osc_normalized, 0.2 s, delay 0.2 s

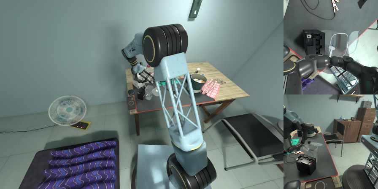R 675 212 931, -19 -43 -88, -37 -80 47, 0, tips 0 -13 158, 30 108 169, 0 8 159, -30 108 169. Base. Head 2 48. Camera 19 206 1496, 67 2 -74, 3 -100 0

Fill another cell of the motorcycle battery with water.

[0.001, 0.013, 0.009, 0.000, 0.000, 0.000, 1.00, 0.000, 0.000, 0.000, 0.000, 0.000, 0.000, 0.000, 0.000, 0.000, 0.000, 0.000, 0.000, 0.000, 0.000, 0.000, 0.000, 0.000]
